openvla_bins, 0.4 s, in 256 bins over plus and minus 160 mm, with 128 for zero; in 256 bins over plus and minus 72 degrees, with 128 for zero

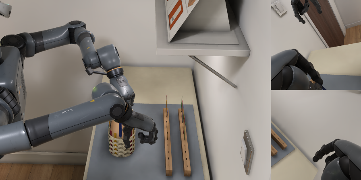R 18 166 1276, 0 84 54, 99 -9 14, 45, tips 17 5 123, 27 88 125, 6 44 74, -13 40 67. L -54 85 1529, -1 89 46, -60 -37 71, 0, tips 16 -42 123, 24 -52 124, 6 -45 64, -14 -43 56. Base. Camera 1134, 0 -84 -54

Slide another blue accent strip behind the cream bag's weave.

128 128 128 128 128 128 119 128 128 128 128 128 128 128 128 128 128 128 128 128 133 138 128 128 128 0 128 128 128 128 128 128 128 128 128 128 128 128 128 128 128
